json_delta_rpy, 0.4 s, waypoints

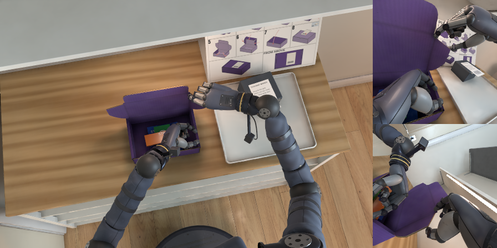R 595 -121 1001, 61 40 -68, 5 84 54, 29, tips 15 16 124, 15 77 125, 6 43 74, -10 40 66, -22 39 60. L 508 -89 883, -7 -77 -63, -100 10 -1, 12, tips 17 -28 125, 16 -65 125, 6 -43 74, -10 -40 66, -22 -39 60. Base. Camera 152 39 2115, 31 -9 -95, -25 -97 1

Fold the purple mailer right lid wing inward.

{"right": {"position": {"x": 2.8, "y": 2.9, "z": -9.0}, "rotation": {"roll": 0.0, "pitch": 0.0, "yaw": -0.1}, "thumb": {"thumb_x": -0.2, "thumb_y": -0.1, "thumb_z": -0.1}, "index": {"index_x": 0.2, "index_y": 0.3, "index_z": 0.1}, "middle": {"middle_x": 0.0, "middle_y": 0.1, "middle_z": -0.6}, "ring": {"ring_x": 0.0, "ring_y": 0.0, "ring_z": 0.2}, "little": {"little_x": 0.6, "little_y": 0.0, "little_z": -0.8}}, "left": {"position": {"x": -0.2, "y": -0.8, "z": -12.7}, "rotation": {"roll": 0.6, "pitch": 0.5, "yaw": 0.0}, "grip": 0.13, "thumb": {"thumb_x": -5.2, "thumb_y": 0.2, "thumb_z": -1.1}, "index": {"index_x": -2.1, "index_y": -2.2, "index_z": 0.6}, "middle": {"middle_x": 0.1, "middle_y": 0.0, "middle_z": -0.8}, "ring": {"ring_x": -0.1, "ring_y": 0.0, "ring_z": -0.8}, "little": {"little_x": 0.2, "little_y": 0.0, "little_z": 0.1}}, "base": {"forward": -0.2, "left": 0.0, "turn_left": 0.0}}
